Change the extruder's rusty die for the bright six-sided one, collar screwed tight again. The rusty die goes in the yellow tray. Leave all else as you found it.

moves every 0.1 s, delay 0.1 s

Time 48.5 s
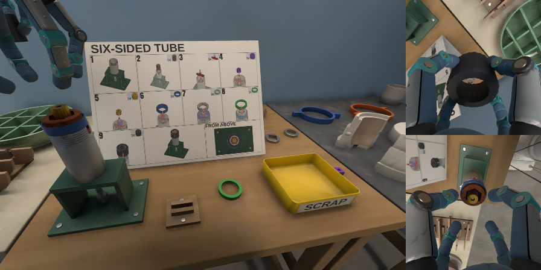C533 R455516299500600500456500410054t500466623i534500623m500534623r466500623e527455299 L414505334500600500403500476051t500531622i532500622m500467622r468500622e398463264 E484532

R501521498t500502500i496500499m500495499r505500499 Li454499468m502547467r545499469
R501519499t500500501i501500501m500501501r499500501 Li454499468m502547467r545499469
R500515499 Li454499468m502547467r545499469
R500512499t500503501i498500501m500497501r502500501 Li454499468m502547467r545499469
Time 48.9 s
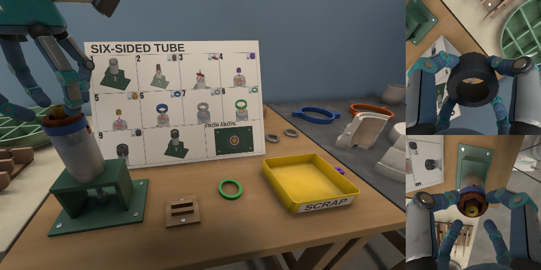C533 R455525299500600500456500410050t500468623i531500623m500531623r469500623e527459300 L414505334500600500403500476051t500531622i532500622m500467622r468500622e398463264 E484532

R500506499t500505500i495500500m500495500r505500500 Li454499468m502547467r545499469
Rt500506500m500494500 Li454499468m502547467r545499469
Rt500506500i495500500m500494500r505500500 Li454499468m502547467r545499469
Rt500501500i495500500m500495500r501500500 Li454499468m502547467r545499469
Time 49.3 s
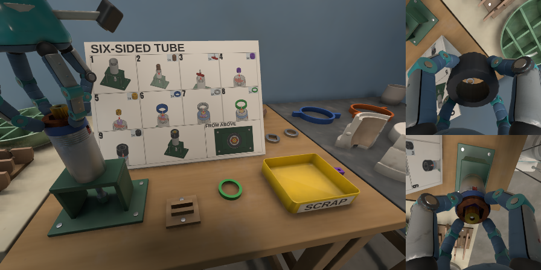C533 R455528299500600500456500410042t500472624i528500623m500527623r472500623e526461300 L414505334500600500403500476051t500531622i532500622m500467622r468500622e398463264 E484532

Rt500502499i497500500m500498499r501500500 Li454499468m502547467r545499469
Rt500506498i494500498m500493497r507500498 Li454499468m502547467r545499469
Rt500509497i492500497m500491496r510500497 Li454499467m502547466r545499469
Ri491500496m500490496r511500496 Li454499467m502547466r545499468
R500498499t500509497i491500496m500489496r511500496 Li454499467m502547466r545499468
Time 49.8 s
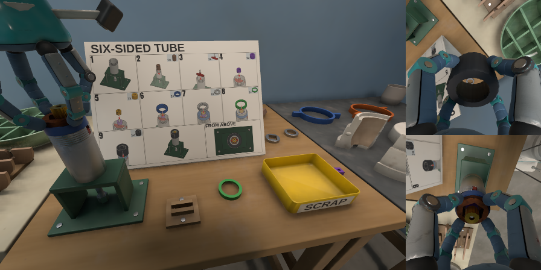C533 R455528299500600500456500410039t500473624i526500623m500526623r473500623e526461300 L414505334500600500403500476051t500531622i532500622m500467622r468500622e398463264 E484532

R500490499t500510497i490500496m500488496r512500496 Li454499467m502547466r545499468
R501481499t500511496i488500496m500487495r513500495 Li454499467m502547466r545499469
R503474500i487500496m500485495r514500495 Li454499467m502547466r545499469
R508474500 Li454499467m502547466r545499469
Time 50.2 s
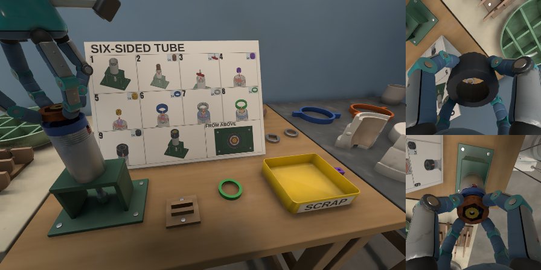C533 R455525299500600500456500410038t500474623i525500622m500525623r474500623e527459300 L414505334500600500403500476051t500531622i532500622m500467622r468500622e398463264 E484532

R522483502t500511495i487500494m500485494r515500494 Li454499467m502547466r545499469
R537495503i486500494 Li454499467m502547466r545499469
R548506505 Li454499467m502547466r545499469
R551511505t500511496i487500495 Li454499467m502547466r545499469
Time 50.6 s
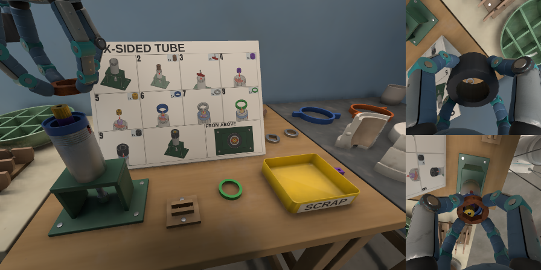C533 R464518300500600500456500410037t500474623i525500622m500525623r474500623e536453304 L414505334500600500403500476051t500531622i532500622m500467622r468500622e398463264 E484532

R551514504 Li454499467m502547466r545499469
R551515504499500499500 Li454499467m502547466r545499469
R551516505 Li454499467m502547466r545499469
R551516505 Li454499467m502547466r545499469
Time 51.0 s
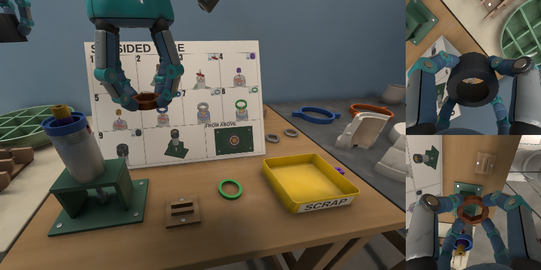C533 R486524302500600500456500410037t500474623i525500622m500525623r474500623e556454311 L414505334500600500403500476051t500531622i532500622m500467622r468500622e398463264 E484532

R551516504 Li454499467m502547466r545499469
R550516504 Li454499467m502547466r545499469
R550516505 Li454499467m502547466r545499469
R550516505 Li454499467m502547466r545499469
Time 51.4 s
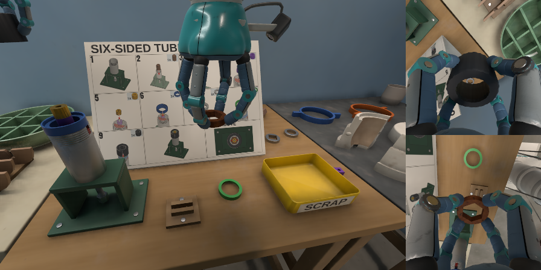C533 R507532305500600500456500410037t500474623i525500622m500525623r474500623e577456313 L414505334500600500403500476051t500531622i532500622m500467622r468500622e398463264 E484532

R550516505 Li454499467m502547466r545499469
R550516504 Li454499467m502547466r545499469
R549516504e543504485 Li454499467m502547466r545499469
R549516505e542503482 Li454499467m502547466r545499469
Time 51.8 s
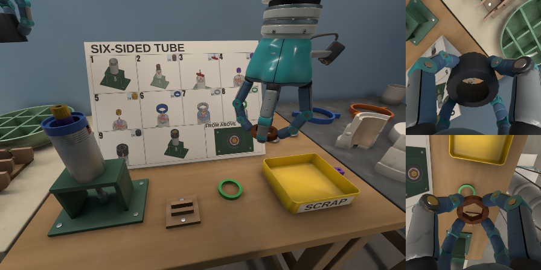C533 R529539308500600500456500410037t500474623i525500622m500525623r474500623e597459309 L414505334500600500403500476051t500531622i532500622m500467622r468500622e398463264 E484532

R548517505e540504480 Li454499467m502547466r545499469
R546517504500500500500 Li454499467m502547466r545499469
R537515503 Li454499467m502547466r545498469
R525512502 Li454499467m502547466r545498469
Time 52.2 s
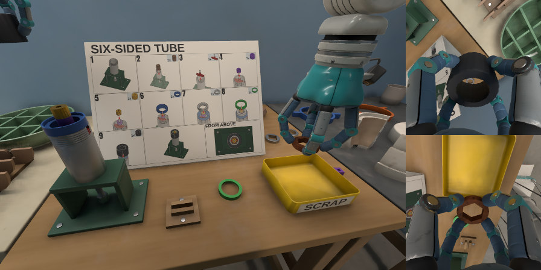C533 R550548310500600500456500410037t500474623i525500622m500525623r474500623e614461301 L414505334500600500403500476051t500531622i532500622m500467622r468500622e398464264 E484532

R512507501 Li454499467m502547466r545498469
Li454499467m502547466r545498469
Li454499467m502547466r545498469
R500498499m499485494 Li454499467m502547466r545498469
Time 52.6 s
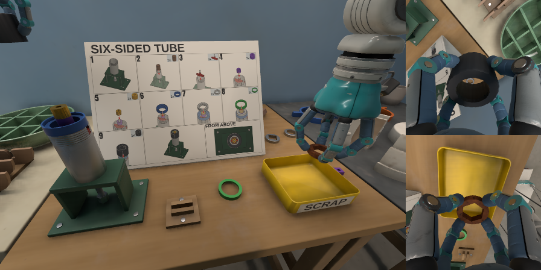C533 R557552311500600500456500410037t500474623i525500622m500525623r474500623e619463297 L414505334500600500403500476051t500531622i532500622m500467622r468500622e398463264 E484532

R500500500m499485494 Lt500466483i454499467m502547466r545498469
R499509501m499485494 Li454499467m502547466r545498469
R498520502500500501500m499485494 Li454499467m502547466r545498469
R498530502m499485494 Li454499467m502547466r545498469
R499534501m499485494e489519510 Li454499467m502547466r545498469
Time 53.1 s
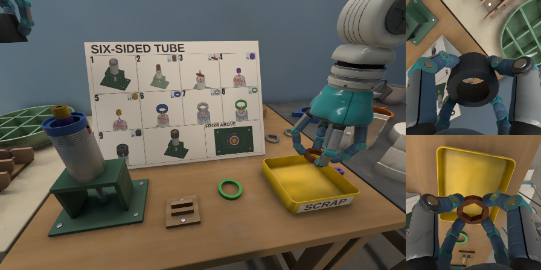C533 R557556312500600500456500410037t500474623i525500622m500525623r474500623e618465299 L414505334500600500403500476051t500532622i532500622m500467622r468500622e398463264 E484532

R500530500m499485494 Li454499467m502547466r545498469
R500523500m498485494 Li454499467m502547466r545498469
R500517499m498485494 Li454499467m502547466r545498469
R500512499m498485494 Li454499467m502547466r545498469
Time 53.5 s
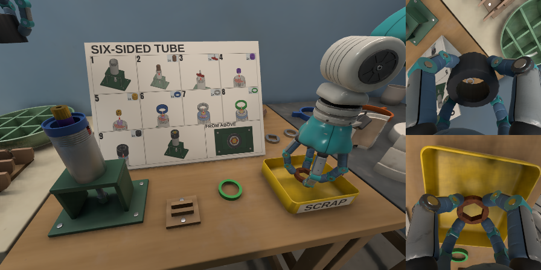C533 R556569313500600500456500410037t500474623i525500622m500525623r474500623e614473302 L414505334500600500403500476051t500532622i532500622m500467622r468500622e398464264 E484532

R501505499m498485494 Li454499467m502547466r545498469
R501500499m498485494 Li454499467m502547466r545498469
Rm498485494 Li454499467m502547466r545498469
Ri487499495m498485494r515499494 Li454499467m502547466r545498469
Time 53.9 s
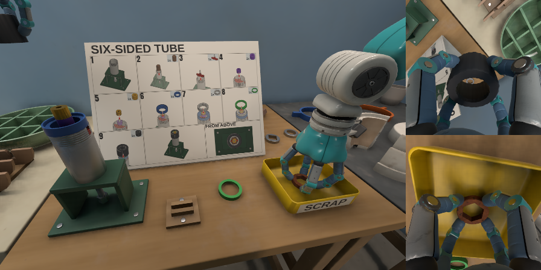C533 R556573313500600500456500410037t500474623i525500622m500525623r474500623e614475303 L414505334500600500403500476051t500532622i532500622m500467622r468500622e397464264 E484532

Rt500508497i490500496m499489496r512500496 Li454499467m502547466r545498469
Rt500503499i497500499m500496499r504500499 Li454499467m502547466r545498469
Rt500499500i501500500m500501500r499500500 Li454499467m502547466r545498469
Rt500498500i502500500m500502500r498500500 Li454499467m502547466r545498469
R500497500t500497500i503500500m500503500r497500500 Li454499467m502547466r545498469
R500490500t500496500i504500500m500504500r496500500 Li454499467m502547466r545498469
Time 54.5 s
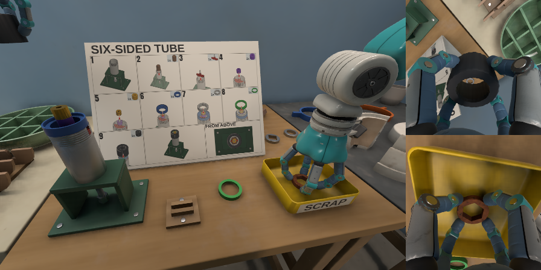C533 R556573313500600500456500410041t500473623i527500623m500527623r472500623e614475303 L414505334500600500403500476051t500532622i532500622m500467622r468500622e398464264 E484532

R500481499m500504500 Li454499467m502547466r545498469
R501472499500502500500t500494500i506500500m500506500r494500500 Li454499467m502547466r545498469
R502467499500506500500i505500500m500505500 Li454499467m502547466r545498469
R507464501500511500500 Li453499467m502547466r545498469
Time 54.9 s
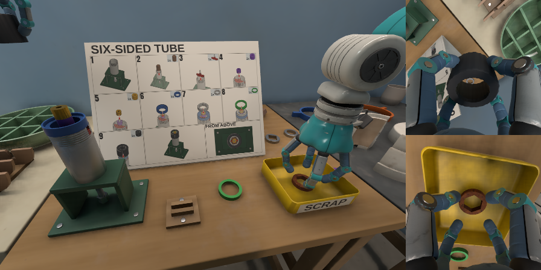C533 R557566313500600500455500411050t500468623i531500623m500531623r468500623e616471301 L414505334500600500403500476051t500532622i532500622m500467622r468500622e398464264 E484532

R513464503500516499500m500502500e515477485 Li453499467m502547466r545498469
R519462505500518499500i501500500e519476480 Li453499467m502547466r545498469
R523460505500518500500i501500500e521478475 Li453499467m502547466r545498469
R525459506500519500500 Li453499467m502547466r545499469
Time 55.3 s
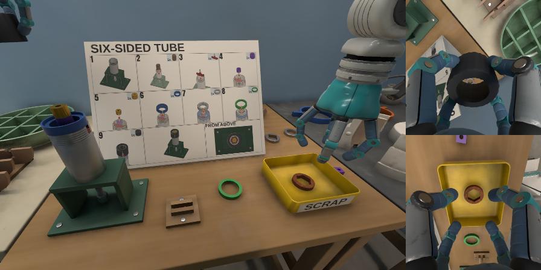C533 R560553314500600500440500420057t500465623i534500623m500535623r465500623e622461295 L414505334500600500403500476051t500532622i532500622m500467622r468500622e398463264 E484532

R526459506500519500500 Li453499467m502547466r545499469
R527458507500518500500 Li453499467m502547466r545499469
R528457508500518500500 Li453499467m502547466r545499469
R528457508500518499500 Li453499467m502547466r545499469
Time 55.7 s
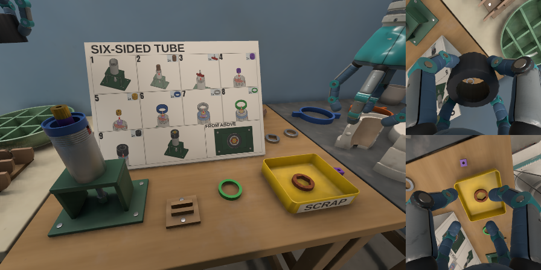C533 R573533317500600500418500443057t500465623i535500623m500535623r465500623e632454282 L414505334500600500403500476051t500532622i532500622m500467622r468500622e398464264 E484532

R528457507499518499500 Li453499467m502547466r545499469
R528458507499518500500 Li453499467m502547466r545499469
R527459508500518500500 Li453499467m502547466r545499469
R526460507500518499500 Li453499467m502547466r545499469
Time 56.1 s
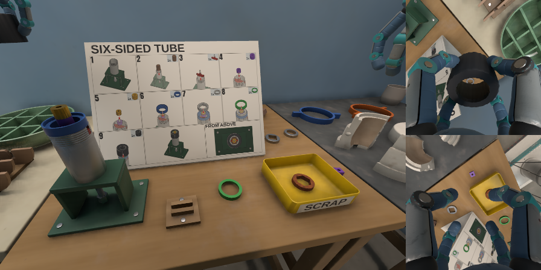C533 R584517320500600500407500464057t500465623i535500623m500535623r465500623e638451270 L414505334500600500403500476051t500532622i532500622m500467622r468500622e398464264 E484532

R525462506500518499500 Li453499467m502547466r545499470
R521469505500517500500 Li453499467m502547466r545499470
R516477504500515500500 Li453499467m502547466r545499469
R510488503500511500500 Li453499467m502547466r545499469
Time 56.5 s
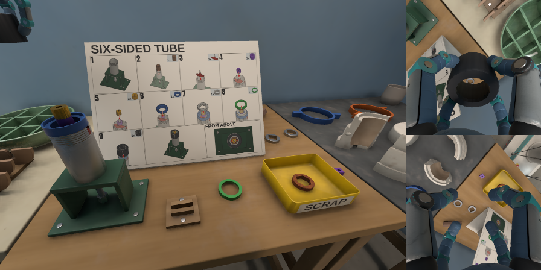C533 R596499323500600500400500494057t500465623i535500623m500535623r465500623e640450265 L414505334500600500403500476051t500532622i532500622m500467622r468500622e398464264 E484532

R505495501500507499500 Li453499467m502547466r545499469
R502499500500504499500 Li453499466m502547465r545499469
Li453499466m502547465r545499469
R500499499 Li453499467m502547466r545499470
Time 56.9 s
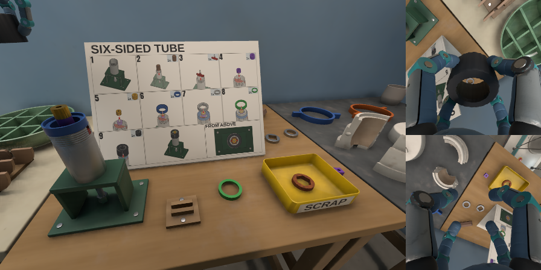C533 R599496324500600500400500506057t500465623i535500623m500535623r465500623e640449264 L414505334500600500403500476051t500532622i532500622m500467622r468500622e398464264 E484532

Li453499467m502547466r545499469
Li453499467m502547466r545499469
Li453499467m502547466r545499470
Li453499467m502547466r545499470 B500500502
Li453499467m502547466r545499470 B500500508
Li453499467m502547466r545499470 B501500518
